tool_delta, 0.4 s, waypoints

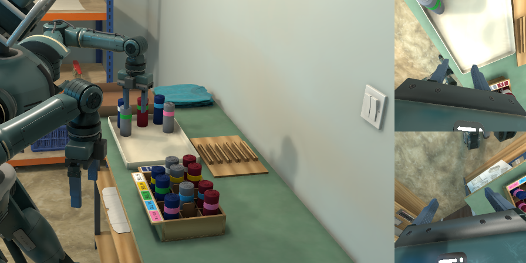R -202 640 1136, 0 100 0, 12 0 99, 110. L -164 747 1888, 0 100 -1, 92 -1 -40, 54. Base. Camera 921, 2 40 92, 100 -6 0

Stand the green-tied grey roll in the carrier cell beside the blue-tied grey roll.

R500500500 L616400528500501500500 B500500500
